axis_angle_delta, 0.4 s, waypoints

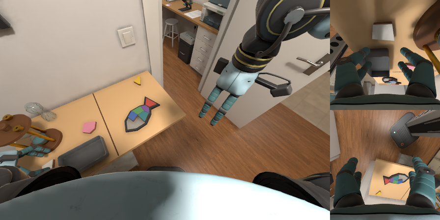R 316 -155 301, 0 0 -100, -78 63 0, 112, tips 19 -66 131, 19 66 131, -19 66 131, -19 -66 131. L 162 509 72, 18 -31 -93, 87 49 0, 63, tips 19 40 131, 19 -39 131, -19 -40 131, -19 40 131. Base. Camera 119 3 572, 53 1 -85, 3 -100 0

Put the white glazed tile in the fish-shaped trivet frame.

right position: 0.1 -0.1 -0.1; rotation: 0.19 0.32 -0.93 0.5
left position: -1.2 1.4 -1.2; rotation: -0.26 -0.23 0.94 2.1; gripper: 6.4; thumb: 0.0 0.0 0.0; index: 0.0 0.0 0.0; middle: 0.0 -0.1 0.0; ring: 0.0 0.0 0.0
base: 0.0 0.0 0.0
